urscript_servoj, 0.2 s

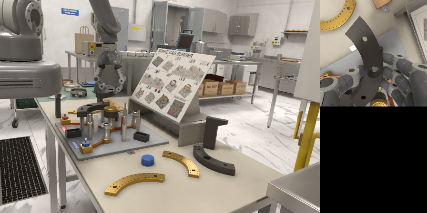R joints -54 34 -12 111 -4 41 57, 436 353 160, 5 -2 -100, 88 -47 5, 31, tips 0 -28 175, 30 23 178, 0 27 178, -30 23 178. Torso joints 843. Base. Camera 66 -740 405, 49 83 -27, 87 -49 8
servoj([-0.9483, 0.5879, -0.2055, 1.9328, -0.0646, 0.7089, 0.9867])
rq_move(202)
set_thumb([0.000, -0.028, 0.175])
set_index([0.030, 0.023, 0.178])
set_middle([0.000, 0.027, 0.178])
set_ring([-0.030, 0.023, 0.178])
set_torso([0.843])
set_base([0.000, 0.000, 0.0000])

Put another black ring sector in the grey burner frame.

servoj([-0.8065, 0.5253, -0.1522, 1.9764, -0.1170, 0.7201, 0.7130])
rq_move(227)
set_thumb([0.000, 0.002, 0.162])
set_index([0.030, 0.008, 0.173])
set_middle([0.000, 0.007, 0.172])
set_ring([-0.030, 0.007, 0.173])
